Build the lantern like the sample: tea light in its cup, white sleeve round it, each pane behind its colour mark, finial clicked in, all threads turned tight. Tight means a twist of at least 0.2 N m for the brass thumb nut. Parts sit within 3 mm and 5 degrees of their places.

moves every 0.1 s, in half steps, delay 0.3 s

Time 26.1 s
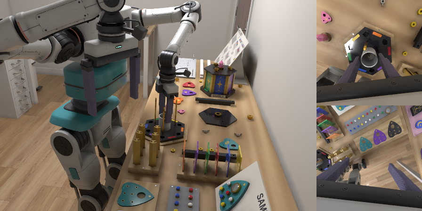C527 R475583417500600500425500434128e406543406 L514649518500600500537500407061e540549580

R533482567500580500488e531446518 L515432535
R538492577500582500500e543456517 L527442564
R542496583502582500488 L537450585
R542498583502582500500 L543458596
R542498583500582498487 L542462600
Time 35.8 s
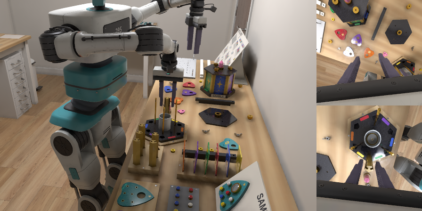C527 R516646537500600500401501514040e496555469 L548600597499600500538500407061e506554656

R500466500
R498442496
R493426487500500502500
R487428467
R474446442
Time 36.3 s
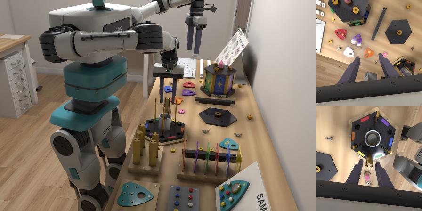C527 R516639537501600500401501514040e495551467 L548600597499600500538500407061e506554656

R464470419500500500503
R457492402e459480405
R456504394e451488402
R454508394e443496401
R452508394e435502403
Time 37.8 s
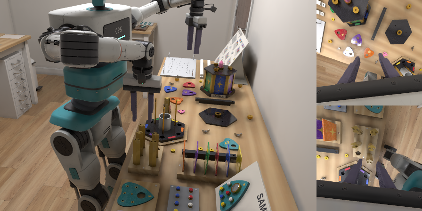C527 R490633478500600501401500514046e456547413 L548600597499600500538500407061e506554656

R500518500
R500536500498500500492
R500550500
R500556500500500500486
R500548500
R500532500
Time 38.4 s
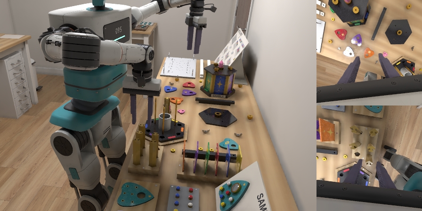C527 R490638478500600500401500514046e459550414 L548600597500600500538500407061e506554656

R500516500
hold
hold
R500500500500500500487
hold
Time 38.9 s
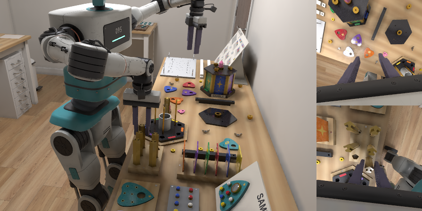C527 R490648478500600500401500514032e460555414 L548600597500600500538500407061e506554656

hold
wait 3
R500486500
R500472500e494478500
R500454500
R500440500500498500500
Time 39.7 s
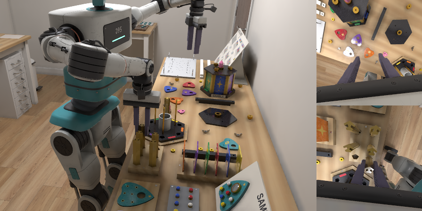C527 R490647478500600500401500514025e460554414 L548600597499600500538500407061e506554656

R500426500500488500500
R504418504500474500500
R519410520500456500500
R535408539500440502500e529452534
R551422560500434502500
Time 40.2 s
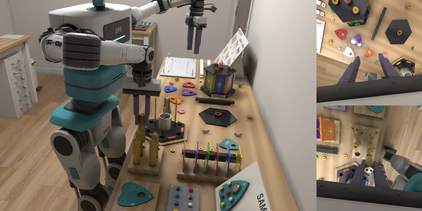C527 R490632478501600500400501507025e456545413 L548600597499600500538500407061e506554656

R566440575500436500500
R572454582500440500500
R574460584500440498500
R576460586500440498500
R576460586500442498500e557492589
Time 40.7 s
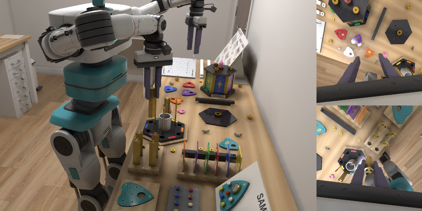C527 R503611492499600500411499454025e471537428 L548600597500600500538500407061e506554656

R576464584502440498500e551494594
R574472582502438498500
R561500567500436498500
R546534550500436496500
R528574526502438496500
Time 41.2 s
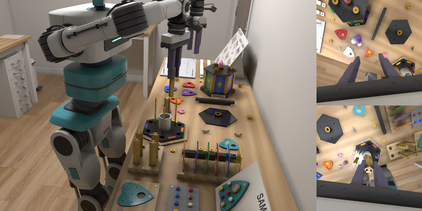C527 R523600516499600500450499413025e487536454 L548600597500600500538500407061e506554656

R511604509500440498500
R502618500500440498500
R502616500500442498500
R500600498500454500500
R500582500500466500500
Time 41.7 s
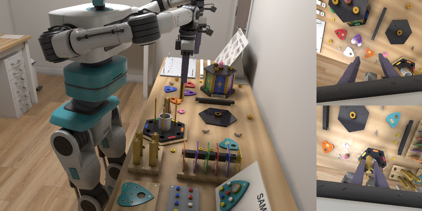C527 R531617525500600500506500400025e493550461 L548600597500600500537500407061e506554656

R500562500500482500500
R500544498
R500522498
hold
R500500500
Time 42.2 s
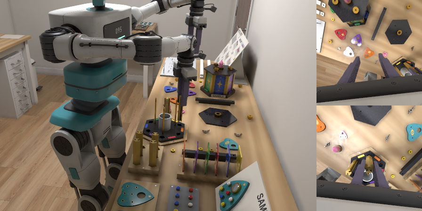C527 R531640525500600500538500407025e495561461 L548600597500600500538500407061e506554656

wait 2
R500502500
R500506500
R500510500
R500512500
R500512500
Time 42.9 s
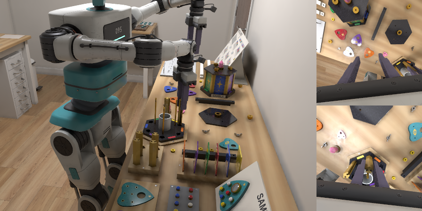C527 R531643525500600500538500407025e495562461 L548600597499600500538500407061e506554656

R500510500
R500510500
R500510500
R500506500
R500502500
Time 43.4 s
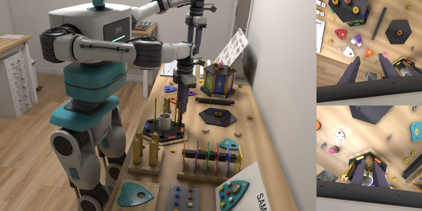C527 R531646525500600500538500407025e495564461 L548600597499600500538500407061e506554656

hold
hold
R500500500500500500515
hold
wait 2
R500488500
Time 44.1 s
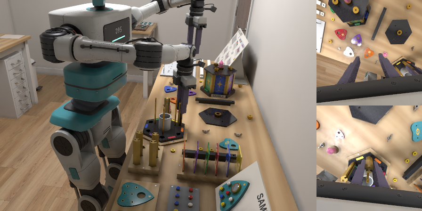C527 R531647525500600500538500407035e495564461 L548600597499600500538500407061e506554656

R500468500
R500450500500502500500
R500440500500508500500e496462496
R497438492500524500500e493458487
R490444479500544500500
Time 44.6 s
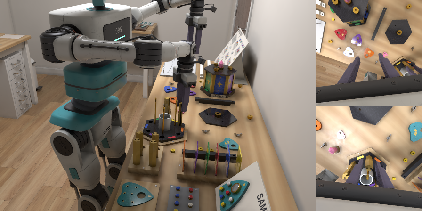C527 R531640525500600500537500407040e495561461 L548600597499600500538500407061e506554656

R479456458500560500500
R469470433500570500500
R461480415500576500503
R455490404500578502500
R454496400500578502500
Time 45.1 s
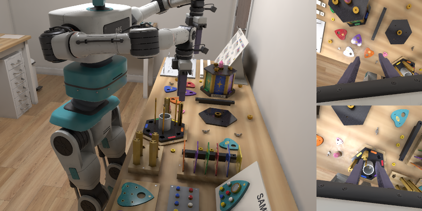C527 R527627516501600500494500400040e490552451 L548600598499600500538500407061e506554656

R454496398500576502500e435484413
R454496398500576502500e428486418
R452496400500578502500e422488424
R453498402500578502503
R455502404500578502500
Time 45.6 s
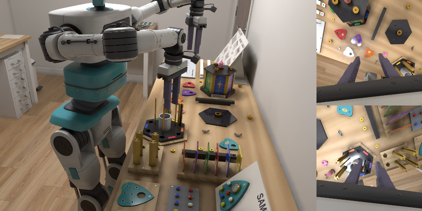C527 R515625489501600500429501429043e474547427 L548600597499600500538500407061e506554656

R460514417498574502500
R471528436498570502500
R481536458498558502500
R491536481500542502500
R498526494500524500500e500504500
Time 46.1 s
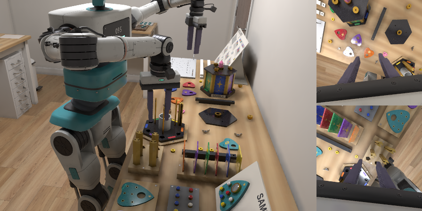C527 R504628466500600500400500493046e454549411 L548600597499600500538500407061e506554656

R500512498
hold
R500500502500500500500
hold
hold
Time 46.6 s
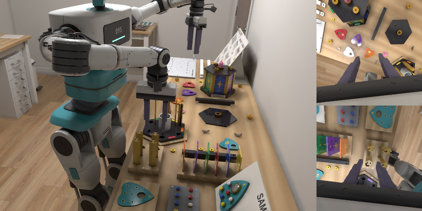C527 R503633463500600500401500514046e452551410 L548600597500600500538500407061e506554656

R502516500
R502534500500500500492
R500550500
R500556500500500500486
R500548500
R500532500
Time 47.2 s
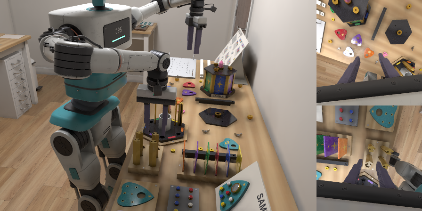C527 R503640464500600500401500514038e453554410 L548600597500600500538500407061e506554656

R498516500
hold
R500500500
R500500500500500500487
hold
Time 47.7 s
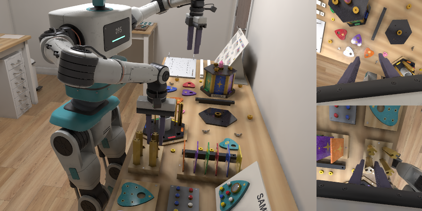C527 R503648464500600500401500514032e455558410 L548600597499600500538500407061e506554656

hold
hold
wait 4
R502488500
R502474500
R500460500
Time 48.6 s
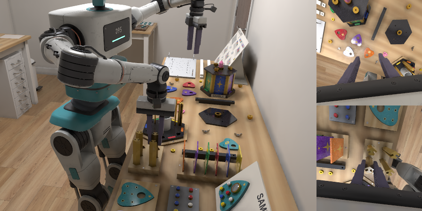C527 R503648464500600500401500514025e455558410 L548600597499600500538500407061e506554656

R498450502500502500500
R498442520500512500500e505468508
R497440540500524500500e521460520
R497440568500540500500
R493442590500552500500
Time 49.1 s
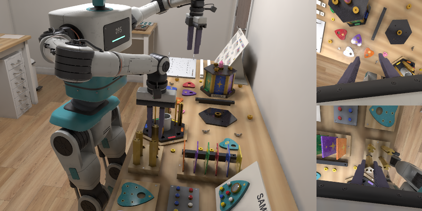C527 R503636465500600500402500518025e454552410 L548600597500600500538500407061e506554656

R492444600500560502500
R492444600500562502500
R492446602502562500500e551446568
R492446602502562498500
R492446602502562500500
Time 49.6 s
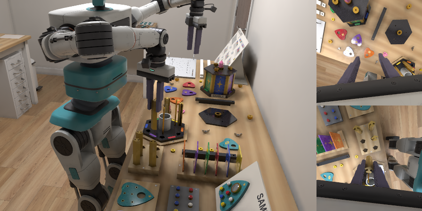C527 R501620488500600499421500561025e467540423 L548600597499600500538500407061e506554656

R492448602502562500500
R494452600500566500500
R492460598500568500500
R494488582502566500500
R495522558502564498500e507478561
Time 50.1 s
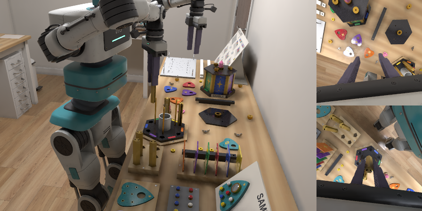C527 R499606516500600499468501595025e478526446 L548600597499600500538500407061e506554656

R500562530502564500500e509492545
R501592514502562500500e515508535
R500608504500562500500e522518532
R500608500500558498500
R500592498500546498500
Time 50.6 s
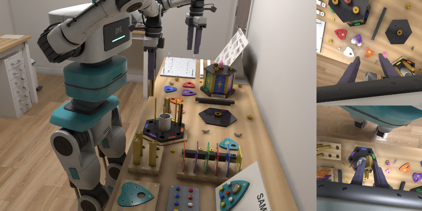C527 R498616530499600500528500596025e481521462 L548600597500600500538500407061e506554656

R500572498500532500500
R500556500500518500500
R500540500
R500522500
hold
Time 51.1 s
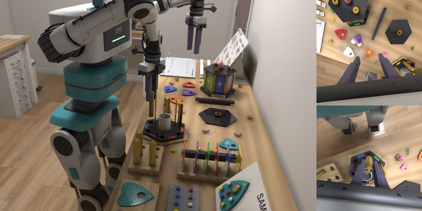C527 R498639530499600500561501579025e487527470 L548600597500600500538500407061e506554656

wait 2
R500500500
R502504500
R502508500
R500510500
R500510500
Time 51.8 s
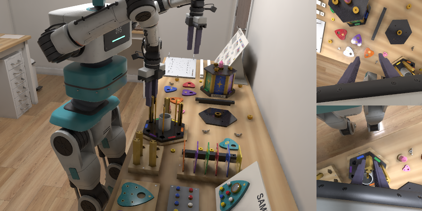C527 R498642530500600500561500579025e488529471 L548600597499600500538500407061e506554656

R500510500
R500512500
R500512500
R500508500
hold
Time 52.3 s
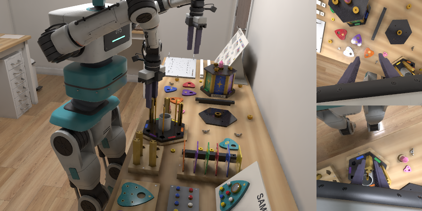C527 R498645530500600500561500579025e489530472 L548600597499600500538500407061e506554656

hold
R500500500
hold
R500500500500500500515
hold
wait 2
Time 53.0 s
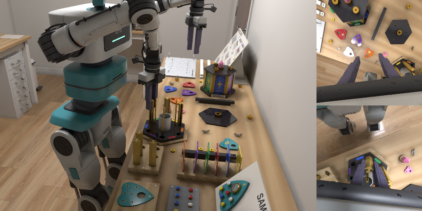C527 R498646530500600500561500579025e489531473 L548600597499600500538500407061e506554656

R500488500
R500468500
R500446500500502500500
R500430500500508500500
R499422490500520500500
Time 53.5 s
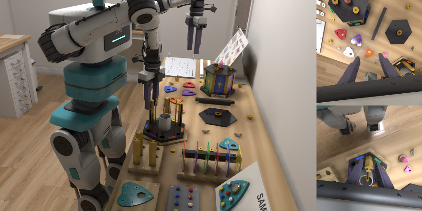C527 R498643530500600500561500579040e488529472 L548600597499600500538500407061e506554656

R496424476500534500500
R494442451500542500500
R490470425500544500500
R485496405500544502503
R484514394500544502500
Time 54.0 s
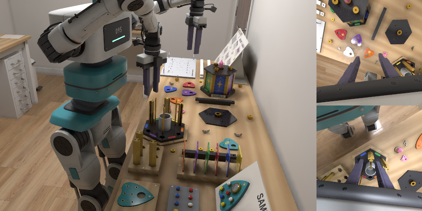C527 R497624524501600500578499563040e479518462 L548600597499600500538500407061e506554656

R484522392500542500504
R484522392498540500500
R484522392498540502500
R484522392498540502500
R484520394498540500500e441518429
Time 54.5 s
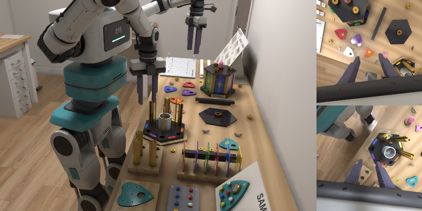C527 R493627496501600501596499527044e466515442 L548600597499600500538500407061e506554656

R486518401498538500500e438542415
R488516417498530500500e446556420
R493514441498520500500e458550443
R497508466498512500500e476532468
R499502486e493514489
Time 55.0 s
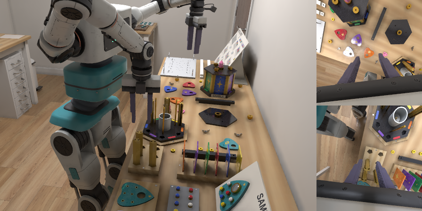C527 R489632470500600501600500492044e449523421 L548600597500600500538500407061e506554656

hold
hold
hold
hold
R500516500e508518495
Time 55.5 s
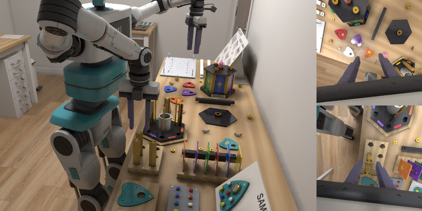C527 R489633466500600500599500486044e446528416 L548600597499600500538500407061e506554656

R500534500500500500494e513540485
R500550500e519558481
R500556500500500500488e520564481
R500548500e515554485
R500534500e509536491
